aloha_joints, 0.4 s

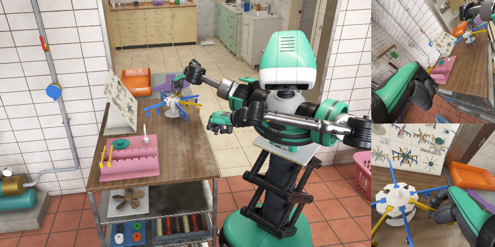R joints 150 73 60 67 -68 -87 -76, -37 -796 103, 27 11 -96, 41 -91 1, 1, tips 15 39 124, 23 54 125, 7 55 124, -10 43 57, -22 42 51. L joints -50 145 82 97 147 -46 -39, 453 -80 305, 0 -36 -93, -2 93 -36, 0, tips 21 -44 80, 17 -48 124, 6 -44 74, -10 -40 66, -22 -39 60. Torso joints 191. Base. Camera 1230 525 907, -62 -61 -49, -69 72 -4
[-0.876, 2.535, 1.437, 1.701, 2.566, -0.799, -0.673, 0.00, 0.021, -0.044, 0.080, 0.017, -0.048, 0.124, 0.006, -0.044, 0.074, -0.010, -0.040, 0.066, -0.022, -0.039, 0.060, 2.610, 1.282, 1.052, 1.172, -1.187, -1.514, -1.330, 0.01, 0.015, 0.039, 0.124, 0.023, 0.054, 0.125, 0.007, 0.055, 0.124, -0.010, 0.043, 0.057, -0.022, 0.042, 0.051, 0.191, 0.000, 0.000, 0.000]

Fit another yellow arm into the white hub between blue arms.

[-0.876, 2.535, 1.437, 1.701, 2.567, -0.799, -0.673, 0.00, 0.021, -0.044, 0.080, 0.017, -0.048, 0.124, 0.006, -0.043, 0.074, -0.010, -0.040, 0.066, -0.022, -0.039, 0.060, 2.597, 1.236, 1.109, 1.268, -1.198, -1.442, -1.339, 0.00, 0.018, 0.058, 0.116, 0.021, 0.045, 0.121, 0.006, 0.047, 0.121, -0.010, 0.043, 0.056, -0.021, 0.041, 0.051, 0.191, 0.000, 0.000, 0.000]
